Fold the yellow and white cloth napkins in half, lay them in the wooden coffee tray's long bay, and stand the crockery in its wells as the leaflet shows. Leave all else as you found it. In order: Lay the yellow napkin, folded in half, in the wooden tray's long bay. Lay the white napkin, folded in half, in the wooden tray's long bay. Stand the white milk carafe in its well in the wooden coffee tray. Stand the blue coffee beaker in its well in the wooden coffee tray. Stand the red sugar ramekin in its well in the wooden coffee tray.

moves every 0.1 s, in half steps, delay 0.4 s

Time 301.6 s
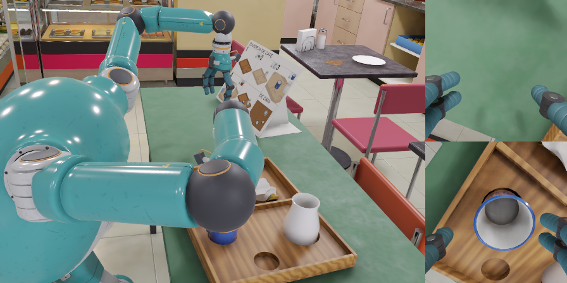C528 R512639436500600500551500586092t500445645i512554646m488554646e505576361 L511623571500600501561501421075t500547646i512454647m488455647e439571588

R474468408498476500500 L508512461498464500500
R474468408498476502500 L508512463498466500500
R472468409498476502500 L506512465500468500500
R474468412500478500500 L505508473500474500500
R477472420500478500500 L504506481500482500500
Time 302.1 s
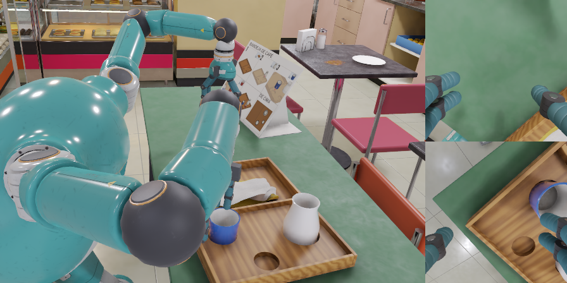C528 R506627413501600500531500595092t500445645i512554646m488554646e487572340 L513626560500600501585500447075t500547646i512454647m488454647e445573589

R481478440498482500500
R488486461498488500500
R496492480 L500500500
hold
hold
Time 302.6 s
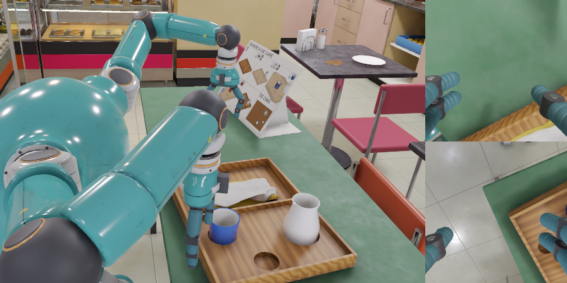C528 R498618388500600501510499600092t500445645i512554646m488554646e462573324 L515629551500600500596500471075t500547646i512454647m488454647e450574589

hold
hold
B499502500
B499505500
B498508500
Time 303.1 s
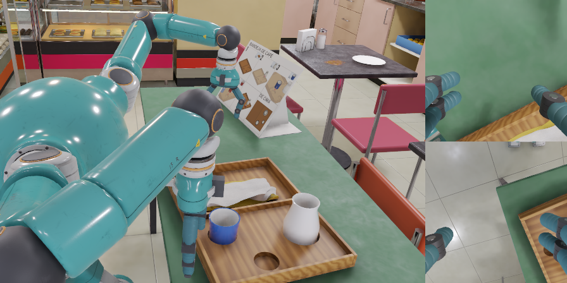C528 R497616383500600500505500600092t500445645i512554646m488554646e456573322 L515629551500600500596500472075t500547646i512454647m488454647e451574589

B497511500
B497513500
B496515500
B496518500
B495520500
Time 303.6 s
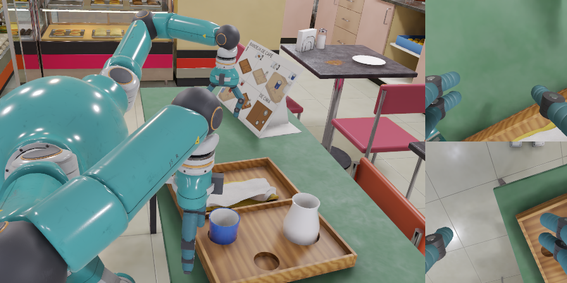C528 R496616385500600500505500600092t500445645i512554646m488554646e456573324 L514629554500600500596500472075t500547646i512454647m488454647e450574591

B494522500
B494525500
B493527499
B493528499
B492530500
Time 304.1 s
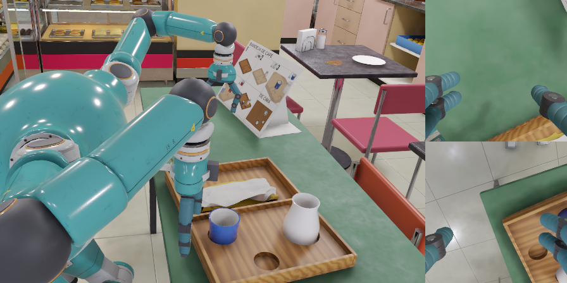C528 R494616395500600500505500600092t500445645i512554646m488554646e454573333 L512629563500600500596500472075t500547646i512454647m488454647e448574600

B492532500
B492533500
B491534500
B491536500
B491537499
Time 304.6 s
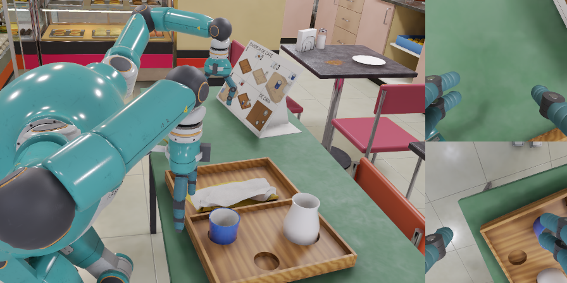C528 R491616411500600500505500600092t500445645i512554646m488554646e451573348 L509629579500600501596500472075t500547646i512454647m488454647e445574615

B491538499
B490538500
B490538500
B490539500
B490539500
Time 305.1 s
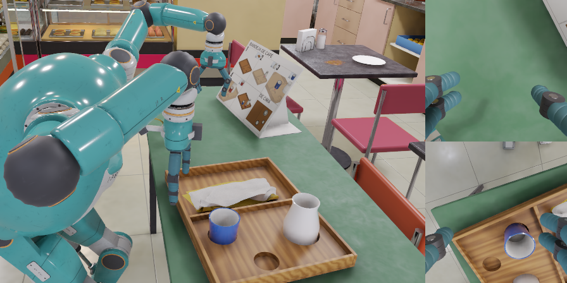C528 R487616431500600500505500600092t500445645i512554646m488554646e447573368 L505629599500600500596500471075t500547646i512454647m488454647e442574634

B490539500
B490539499
B490539499
B490539500
B491538500
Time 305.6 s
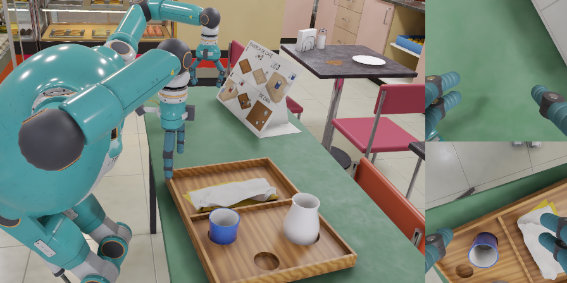C528 R483616453500600500505500600092t500445645i512554646m488554646e442573389 L501629621500600500596500471075t500547646i512454647m488454647e438574656

B491536500
B491535500
B491534500
B492533500
B492531499
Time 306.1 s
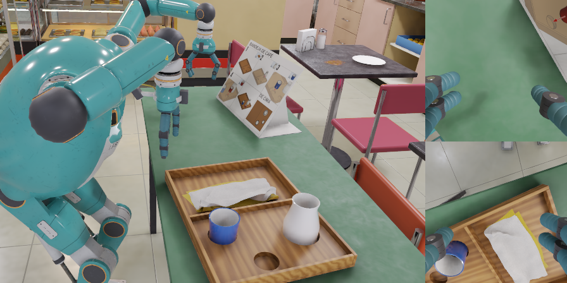C528 R478616474500600500505500600092t500445645i512554646m488554646e438573411 L497629642500600500596500471075t500547646i512454647m488454647e434574678

B493529499
B493528500
B493526500
B494524500
B495521500
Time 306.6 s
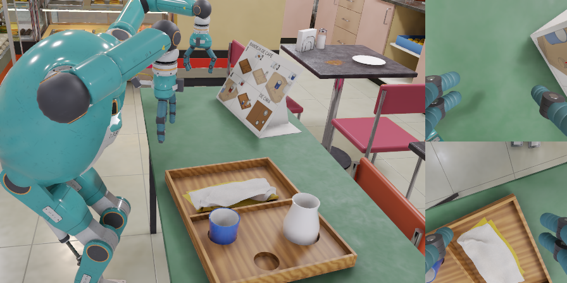C528 R475616492500600500505500600092t500445645i512554646m488554646e434573430 L494629660500600500596500471075t500547646i512454647m488454647e430574697

B495519500
B496517500
B496515500
B497512500
B498509500
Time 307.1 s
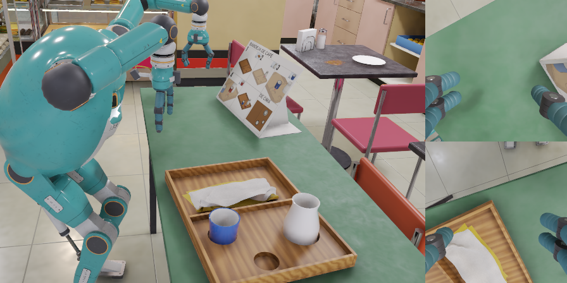C528 R472616506500600500505500600092t500445645i512554646m488554646e432573444 L491629674500600500596500471075t500547646i512454647m488454647e427574711

B498506500
B499504500
hold
hold
hold
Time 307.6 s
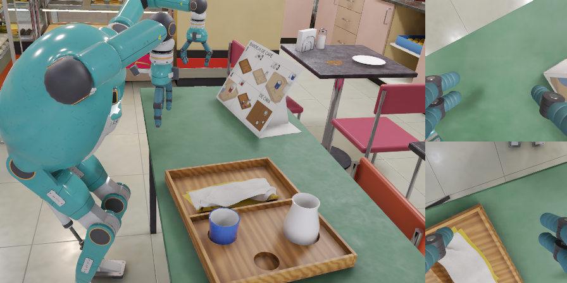C528 R471616513500600500505500600092t500445645i512554646m488554646e430573451 L490629681500600500596500471075t500547646i512454647m488454647e426574718

hold
hold
hold
hold
L513502507498494500500
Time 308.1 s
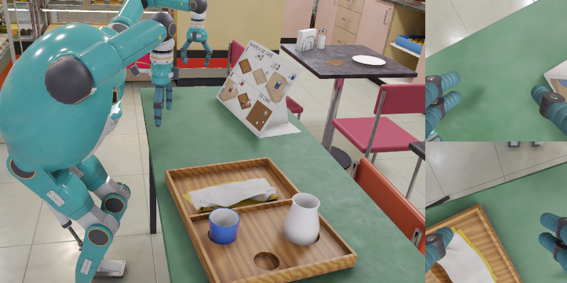C528 R471616513500600500505500600092t500445645i512554646m488554646e430573452 L490629681500600500596500471075t500547646i512454647m488454647e426574719

L530504515494488499500
L547508523490480499500
L562510529488474497500
L572512534486470498500
L576512536484468498500
L580512535483468496500
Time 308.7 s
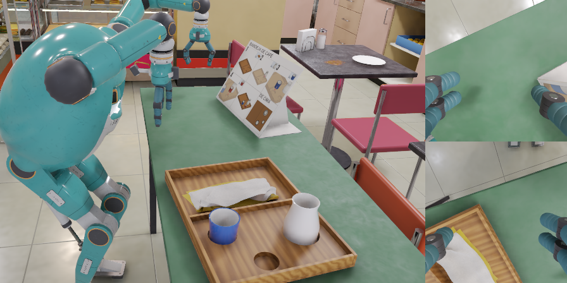C528 R471616513500600500505500600092t500445645i512554646m488554646e430573452 L494630683500600497597499477075t500547646i512454647m488454647e427575719

L580514535485468496500
L586518533486468498500
L592522528484468500500
L591526524484470500500
L587526519486476498500e571530470
